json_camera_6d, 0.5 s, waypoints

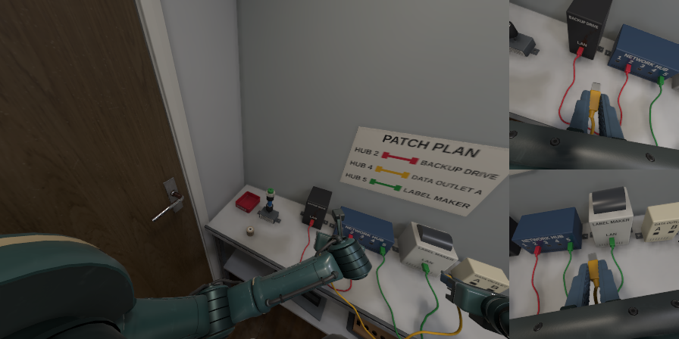R 518 294 445, 29 13 95, 93 20 -31, 13. L 243 229 537, 25 25 94, 93 21 -31, 14. Base. Camera 1436, 0 -83 -55
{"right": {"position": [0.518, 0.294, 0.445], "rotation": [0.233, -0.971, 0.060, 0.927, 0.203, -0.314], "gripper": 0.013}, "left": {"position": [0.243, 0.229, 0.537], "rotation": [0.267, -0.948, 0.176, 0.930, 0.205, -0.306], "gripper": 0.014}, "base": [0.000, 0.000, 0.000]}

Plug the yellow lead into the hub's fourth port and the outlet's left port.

{"right": {"position": [0.521, 0.293, 0.450], "rotation": [0.228, -0.972, 0.060, 0.931, 0.199, -0.307], "gripper": 0.000}, "left": {"position": [0.246, 0.228, 0.541], "rotation": [0.269, -0.948, 0.172, 0.926, 0.205, -0.317], "gripper": 0.000}, "base": [0.000, 0.000, 0.000]}
